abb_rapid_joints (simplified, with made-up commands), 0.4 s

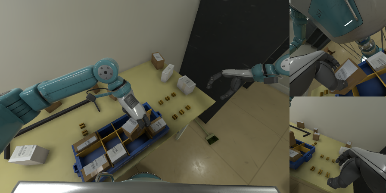R joints 40 64 -31 97 96 -66 -7, 470 -311 217, -19 33 -93, 87 50 0, 56, tips 15 12 124, 21 82 126, 4 82 125. L joints 65 30 -69 111 96 -79 -58, 334 36 190, 6 -5 -100, 64 77 0, 44, tips 16 -15 125, 22 -74 126, 4 -75 125. Torso joints 362. Base. Head 1 52. Camera 125 1 612, 62 1 -79, 2 -100 0
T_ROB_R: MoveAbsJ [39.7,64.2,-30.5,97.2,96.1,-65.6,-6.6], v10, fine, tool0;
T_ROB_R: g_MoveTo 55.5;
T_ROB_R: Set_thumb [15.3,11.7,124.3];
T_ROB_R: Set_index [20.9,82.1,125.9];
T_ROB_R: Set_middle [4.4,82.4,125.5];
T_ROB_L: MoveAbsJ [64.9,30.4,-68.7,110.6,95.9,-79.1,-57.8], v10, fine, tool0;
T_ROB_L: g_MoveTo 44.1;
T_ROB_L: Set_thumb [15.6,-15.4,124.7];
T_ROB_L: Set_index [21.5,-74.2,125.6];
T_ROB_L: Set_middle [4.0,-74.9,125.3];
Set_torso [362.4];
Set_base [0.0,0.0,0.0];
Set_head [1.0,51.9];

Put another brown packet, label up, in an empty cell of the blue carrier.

T_ROB_R: MoveAbsJ [39.7,64.2,-30.6,97.2,96.1,-65.6,-6.5], v10, fine, tool0;
T_ROB_R: g_MoveTo 56.0;
T_ROB_R: Set_thumb [15.5,11.0,125.0];
T_ROB_R: Set_index [20.9,82.3,125.9];
T_ROB_R: Set_middle [4.4,82.5,125.5];
T_ROB_L: MoveAbsJ [65.0,29.0,-70.0,114.1,99.3,-84.3,-65.5], v100, fine, tool0;
T_ROB_L: g_MoveTo 29.7;
T_ROB_L: Set_thumb [16.3,-27.0,123.5];
T_ROB_L: Set_index [21.2,-67.0,124.5];
T_ROB_L: Set_middle [4.0,-70.6,124.4];
Set_base [-0.1,0.2,0.0];
Set_head [0.8,52.0];
